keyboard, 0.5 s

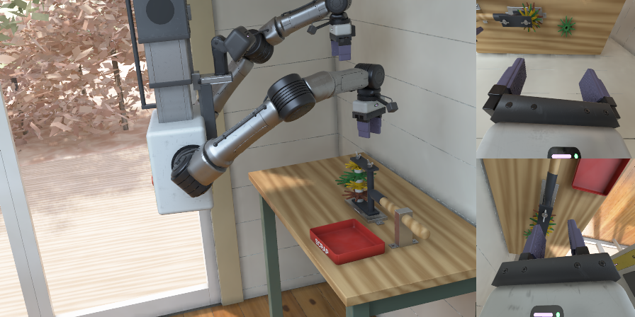R 352 556 1719, 0 100 0, -77 0 -64, 40. L 315 359 1980, 0 100 0, -7 0 100, 94. Base. Camera 868, -3 33 94, 100 10 0

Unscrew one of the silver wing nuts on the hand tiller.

R> d12 f75 w49 e12
